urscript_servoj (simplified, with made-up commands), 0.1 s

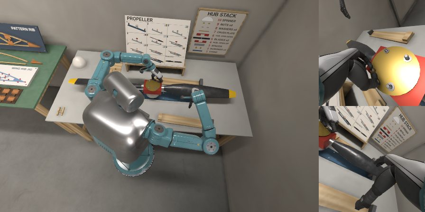R joints 77 69 -39 126 79 -89 35, 451 -289 294, 0 0 -100, 97 26 0, 96, tips 15 -22 118, 21 115 118, 4 117 120. L joints 100 32 -94 90 107 -53 -28, 520 48 168, 0 1 -100, -16 99 0, 10, tips 18 -28 107, 19 -61 108, 7 -45 63. Torso joints 276. Base. Camera -155 -367 1199, 42 23 -88, 55 -83 4
right: servoj([1.3353, 1.2091, -0.6726, 2.2001, 1.3786, -1.5615, 0.6186])
right: rq_move(0)
right: set_thumb([0.015, -0.022, 0.118])
right: set_index([0.021, 0.115, 0.118])
right: set_middle([0.004, 0.117, 0.120])
left: servoj([1.7484, 0.5510, -1.6388, 1.5711, 1.8720, -0.9287, -0.4886])
left: rq_move(229)
left: set_thumb([0.018, -0.028, 0.107])
left: set_index([0.019, -0.061, 0.108])
left: set_middle([0.007, -0.045, 0.063])
set_torso([0.276])
set_base([0.000, 0.000, 0.0000])

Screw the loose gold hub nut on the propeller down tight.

right: servoj([1.3377, 1.2083, -0.6720, 2.1999, 1.3795, -1.5641, 0.6187])
right: set_thumb([0.015, -0.023, 0.118])
left: servoj([1.8596, 0.5876, -1.7795, 1.7407, 1.5992, -0.7826, 0.0924])
left: rq_move(228)
left: set_middle([0.007, -0.045, 0.064])
set_torso([0.275])
set_base([0.000, 0.000, 0.0004])
